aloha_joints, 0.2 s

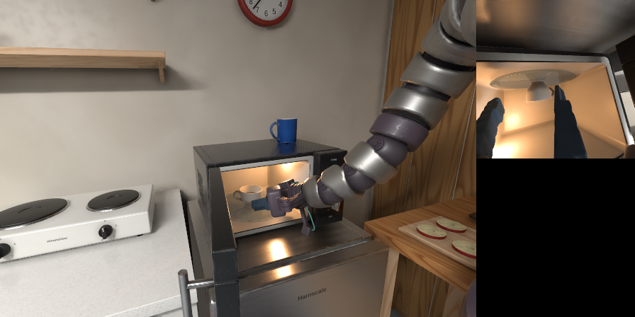R joints -41 19 27 32 -52 -16 -35, 454 479 955, 33 83 -45, -93 37 -1, 116. Torso joints 294. Camera -154 223 1274, 86 45 -23, 45 -89 -4
[-0.718, 0.339, 0.463, 0.564, -0.903, -0.285, -0.603, 1.00, 0.294]

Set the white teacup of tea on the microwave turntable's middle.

[-0.511, 0.337, 0.408, 0.584, -1.149, -0.265, -0.542, 1.00, 0.294]
